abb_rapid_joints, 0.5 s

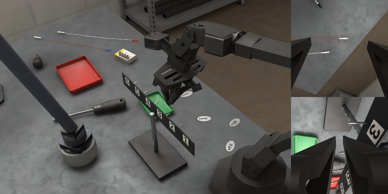R joints 70 -34 132 12 67 -5, 105 -238 179, -8 32 -94, -94 29 18, 8. L joints 2 -2 89 -3 97 0, 395 471 248, -5 6 -100, 3 100 6, 66. Camera -507 -517 779, 66 37 -66, 42 -90 -9
T_ROB_R: MoveAbsJ [69.5,-34.2,131.6,11.8,67.2,-4.7], vmax, fine, tool0;
T_ROB_R: g_MoveTo 8.3;
T_ROB_L: MoveAbsJ [1.8,-2.5,88.6,-3.4,96.9,0.0], vmax, fine, tool0;
T_ROB_L: g_MoveTo 66.0;

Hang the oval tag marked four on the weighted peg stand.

T_ROB_R: MoveAbsJ [56.0,-37.4,127.4,15.0,77.2,-16.4], vmax, fine, tool0;
